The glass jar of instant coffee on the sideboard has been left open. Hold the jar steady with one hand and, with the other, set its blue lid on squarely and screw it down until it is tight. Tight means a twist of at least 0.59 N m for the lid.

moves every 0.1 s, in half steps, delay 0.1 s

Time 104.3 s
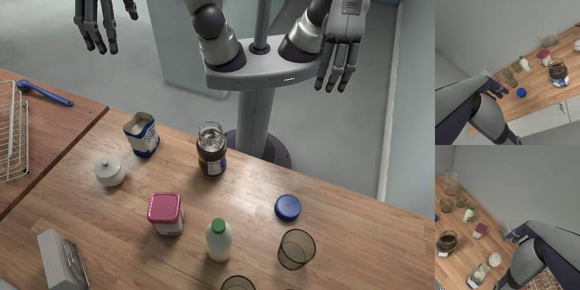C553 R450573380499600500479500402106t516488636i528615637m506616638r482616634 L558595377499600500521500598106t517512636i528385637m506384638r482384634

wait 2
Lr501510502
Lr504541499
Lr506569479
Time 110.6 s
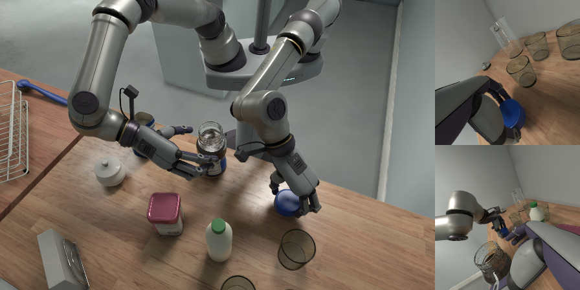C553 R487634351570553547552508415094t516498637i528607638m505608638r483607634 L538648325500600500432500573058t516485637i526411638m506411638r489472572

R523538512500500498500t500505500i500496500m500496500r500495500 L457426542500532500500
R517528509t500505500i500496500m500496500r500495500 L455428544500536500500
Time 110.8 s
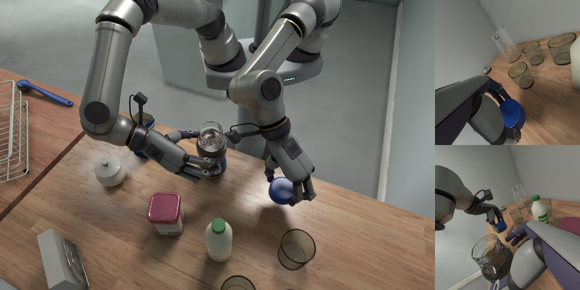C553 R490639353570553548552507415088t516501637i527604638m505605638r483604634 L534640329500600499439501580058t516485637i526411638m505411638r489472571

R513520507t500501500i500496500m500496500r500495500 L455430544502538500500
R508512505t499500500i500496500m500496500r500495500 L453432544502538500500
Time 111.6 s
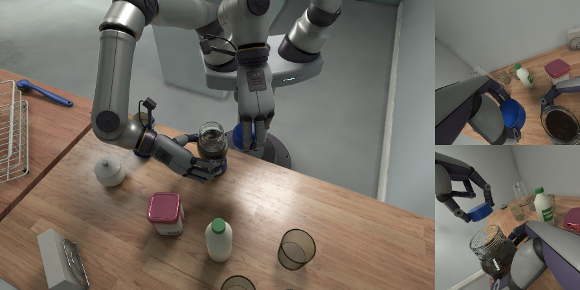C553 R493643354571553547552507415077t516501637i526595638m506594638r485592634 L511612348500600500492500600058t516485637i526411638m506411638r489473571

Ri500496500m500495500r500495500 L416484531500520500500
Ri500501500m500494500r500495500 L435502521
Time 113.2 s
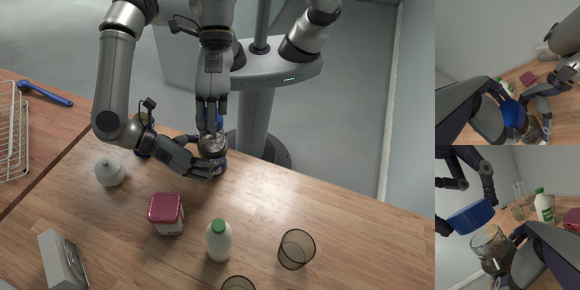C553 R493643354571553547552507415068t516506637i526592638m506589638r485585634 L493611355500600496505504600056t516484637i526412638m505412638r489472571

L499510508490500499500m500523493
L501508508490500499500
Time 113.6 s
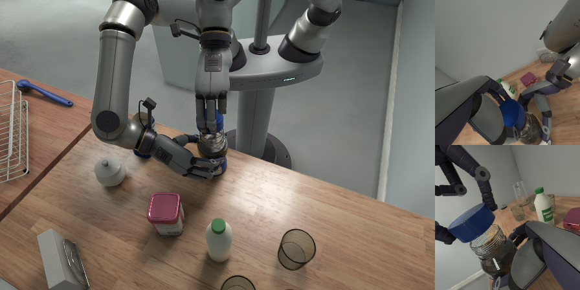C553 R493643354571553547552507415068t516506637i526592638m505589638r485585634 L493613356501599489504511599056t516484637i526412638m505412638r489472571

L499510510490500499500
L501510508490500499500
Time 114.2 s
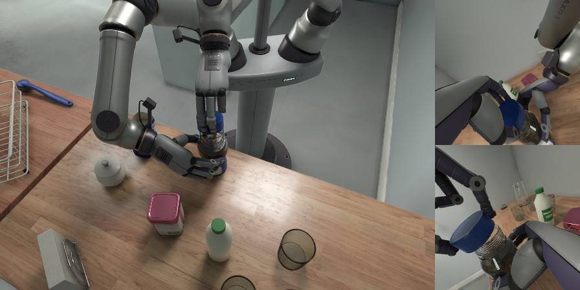C553 R493643354571553547552507415068t516506637i526592638m506589638r485585634 L493616358503598479505521598055t516483637i526412638m506412638r489472571

L502504494500486504500
L501502492498478504500
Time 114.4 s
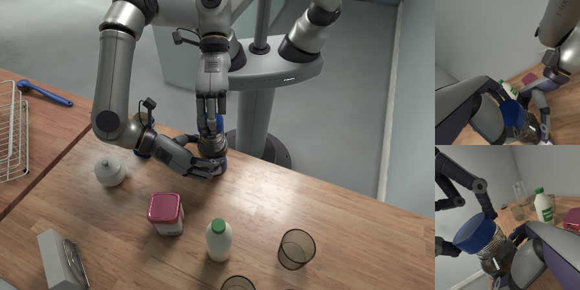C553 R493643354571553547552507415068t516506637i526592638m505589638r485585634 L493617358503598479501521598055t516483637i526412638m505412638r489472571

L501500492498470506500
L501502492498468506500
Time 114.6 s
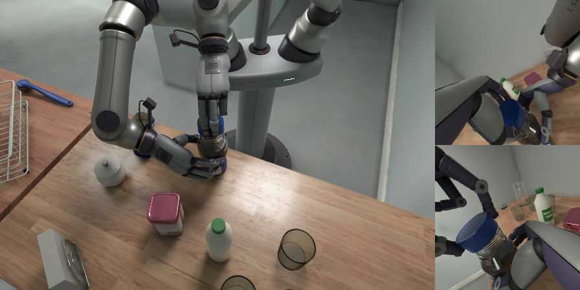C553 R493643354571553547552507415068t516506637i526592638m505589638r485585634 L494617357503598479491521597055t516483637i526412638m505412638r489472571

L503502490500470506500
L503504490510472505500
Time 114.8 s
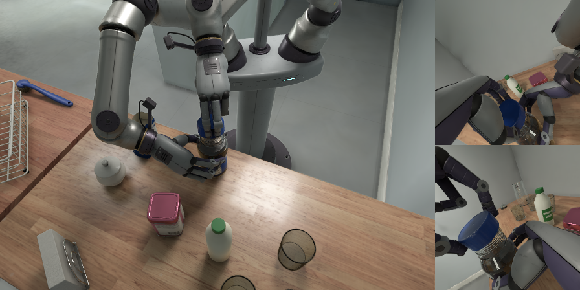C553 R493643354571553547552507415068t517506637i526592638m505589638r485585634 L494618356503598479479521596055t516483637i526412638m506412638r489472571

L503508492519476507500
L502510494520486504500
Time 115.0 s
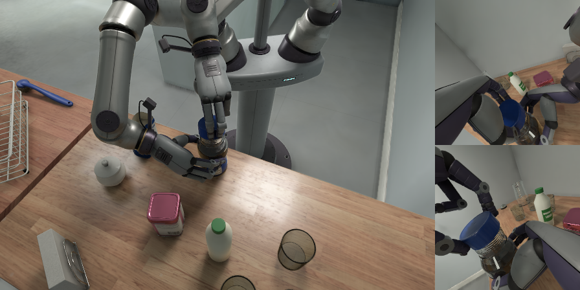C553 R493643354571553548552507415068t517507637i526593638m505589638r485585634 L494618355502599485469515594055t516484637i526412638m505412638r489472571

L500510496520492502500
L500510498516496501500
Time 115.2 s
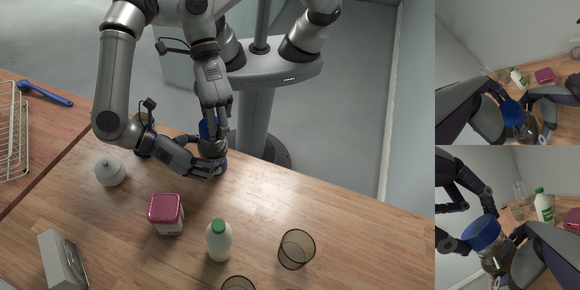C553 R493643354571553548552507415068t517506637i526593638m506589638r485585634 L494619355501600492465507593055t516483637i526412638m505412638r489472571

L500510500512500501500
L500510502
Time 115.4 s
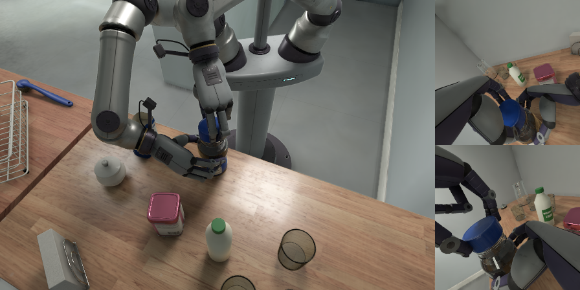C553 R493643354571553547552507415068t517506637i526592638m506589638r485585634 L494620355500600498464502593055t516483637i526412638m506412638r489472571

L500510502502500500500
L500510502
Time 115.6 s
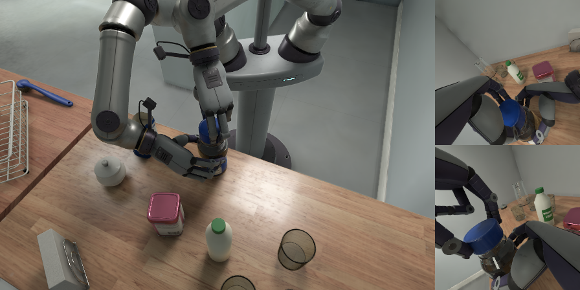C553 R493643354571553547552507415068t517506637i526592638m505589638r485585634 L494621356500600500464500593055t516483637i526412638m506412638r489472571

L500512500
L500510500
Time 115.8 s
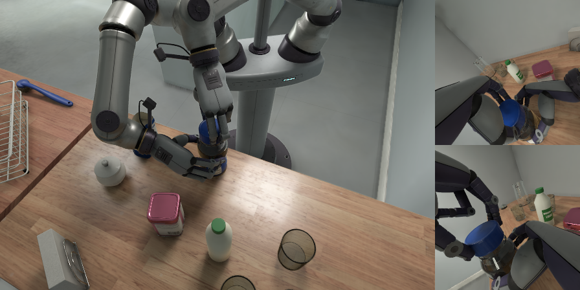C553 R493643354571553547552507415068t516506637i526592638m505589638r485585634 L494623356500600500464500593055t516483637i526412638m506412638r489472571

L500512500
L500516500
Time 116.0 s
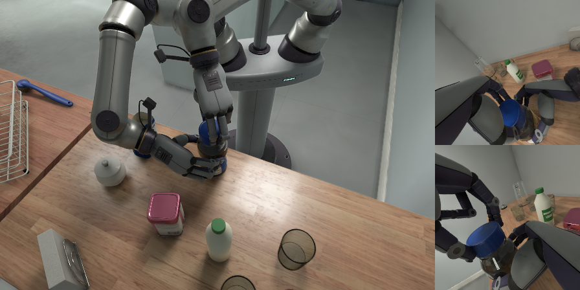C553 R493643354571553547552507415068t516506637i526592638m506589638r485585634 L494623356500600500464500593055t517483637i526412638m506412638r489472571

L500522500
R500500500500500500500 L500500500
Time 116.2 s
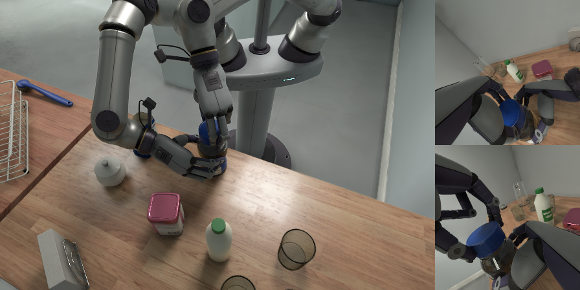C553 R492643354571553547552507415068t516506637i526592638m506589638r485585634 L494623355500600499464501593055t517484637i526412638m505412638r489472571

hold
hold
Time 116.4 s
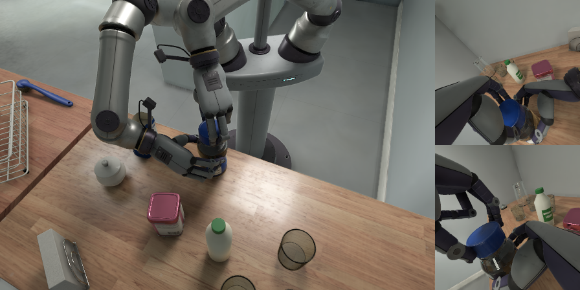C553 R493643354571553547552506415068t516506637i526592638m506589638r485585634 L494623355500600500464500593056t517484637i526412638m506412638r489472571

hold
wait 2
L502502500500512500500
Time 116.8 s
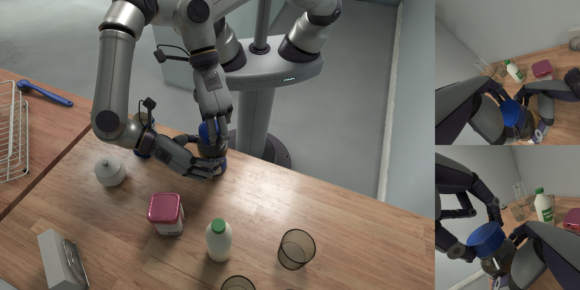C553 R493643354571553547552506415068t516506637i526592638m505589638r485585634 L494623355500600500464500593056t517484637i526412638m506412638r489472571

L502502500500532500500
L502504500502554500500
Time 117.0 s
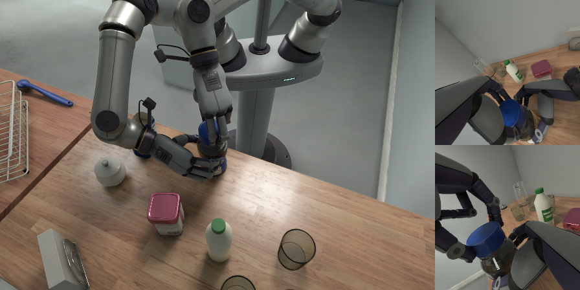C553 R493643354571553547552506415068t516506637i526592638m506589638r485585634 L494623355500600500470500595056t517484637i526412638m506412638r489472571

L500504502502576500500
L500504502500588500500
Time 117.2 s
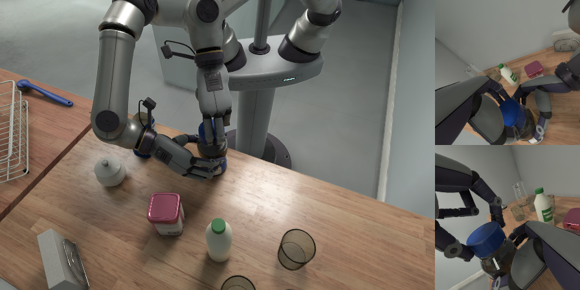C553 R492643354571553547552506415068t517506637i526592638m506589638r485585634 L494623356500600501493499600056t517484637i526412638m506412638r489472571

L502504502500594500500
L502504500502592500500
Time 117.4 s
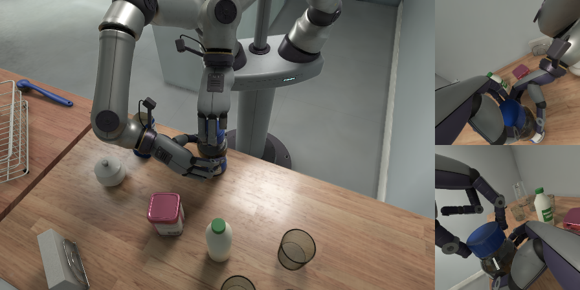C553 R492643354571553547552506415068t516506637i526592638m505589638r485585634 L494623356501600500527500596056t517484637i526412638m505412638r489472571

Rt502544492r500495499 L502504500502584500500
L502506500502582500500
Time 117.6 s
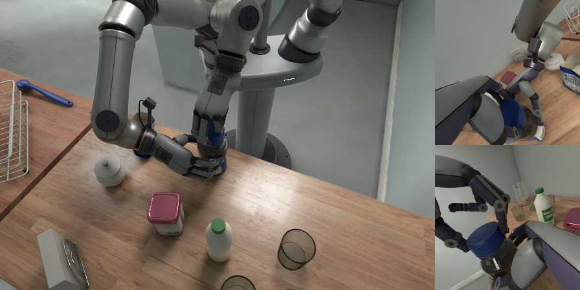C553 R493643354571553547552506415068t517506637i526592638m505589638r485585634 L494623356501600500557499582056t517484637i526412638m506412638r489472571

L502506500502584500500
L500504500502580500500
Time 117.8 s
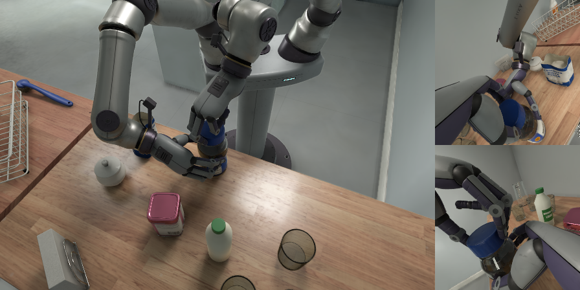C553 R493643354571553547552507415068t517506637i526592638m506589638r485585634 L494623356501600500579499562056t518484637i526412638m506412638r489472571

L500506502502568502500
L500506502502544502500
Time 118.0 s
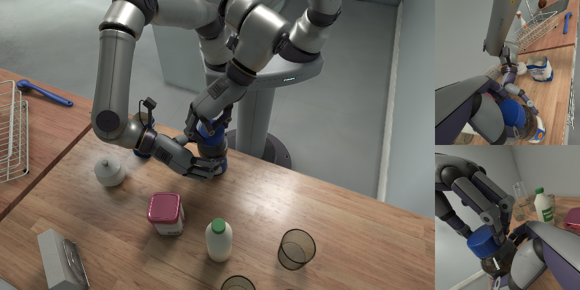C553 R493643354571553547552507415068t516506637i526592638m506589638r485585634 L494623356501600500593500537056t517484637i526412638m506412638r489472571

L500504502502520500500
hold
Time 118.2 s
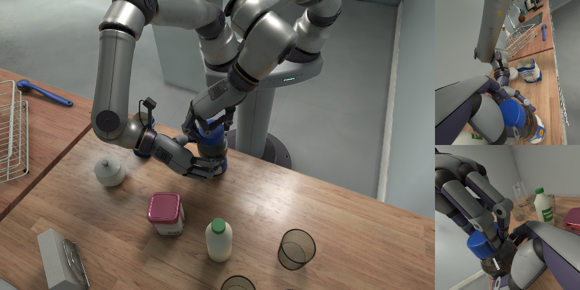C553 R493643354571553547552506415068t516506637i526592638m506589638r485585634 L494623356500600500597500524056t517484637i526412638m505412638r489472571

L500504500
hold
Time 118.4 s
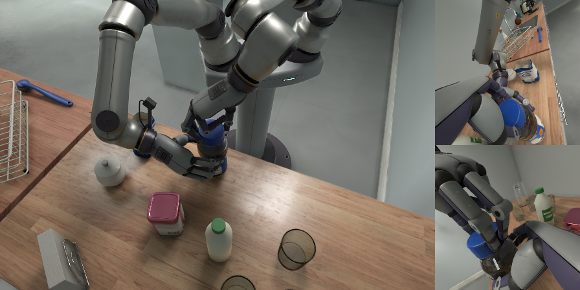C553 R493643354571553547552506415068t516506637i526592638m505589638r485585634 L494623356500600500597500523056t517484637i526412638m505412638r489472571

hold
Lt501477496i499511498m500512497
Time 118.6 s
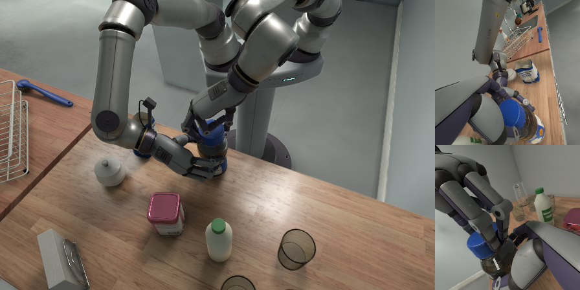C553 R493643354571553547552506415068t516506637i526592638m505589638r485585634 L494623356500600500597500523056t517484637i526412638m506412638r489472571

L502504502t501500500i500499500m500500501
Lt500501500m500499500
L502502502500498498500t500501500i500499500m500499500
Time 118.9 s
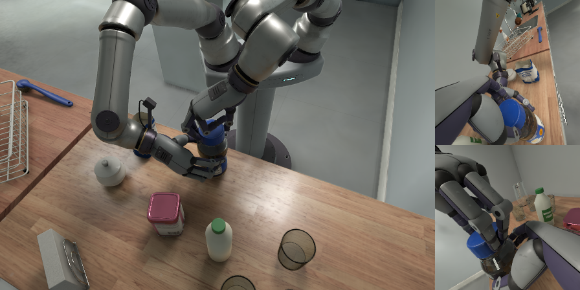C553 R493643354571553547552506415068t516506637i526592638m505589638r485585634 L494623356500600500597500523059t517485637i526411638m505410638r489472571

L502502500t500502500i500499500m500499499
Lt500502500i500498500m500498500
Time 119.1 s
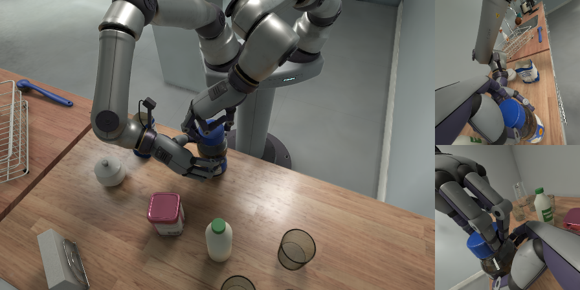C553 R492643354571553547552506415068t516506637i526592638m505589638r485585634 L494623356500600500597500524061t517486637i526409638m505409638r489472571

L504500498500498500500t500509500i501492500m500492500r500500507
L504500498500494500500t499508500i501490500m500490500r500499510
